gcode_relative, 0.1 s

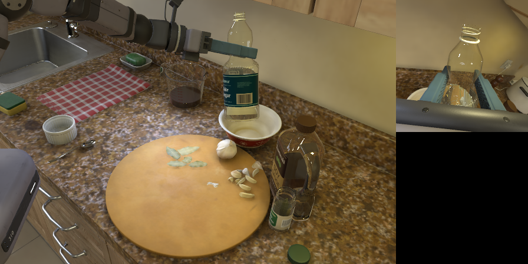R 629 383 278, 96 12 -27, 22 -89 39, 53. Camera 470 -424 655, 4 79 -61, 100 -4 1

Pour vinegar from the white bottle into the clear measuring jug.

G91 G1 X-8.7 Y11.9 Z-3.3 A-3.4 B-0.3 C1.9 S43.0
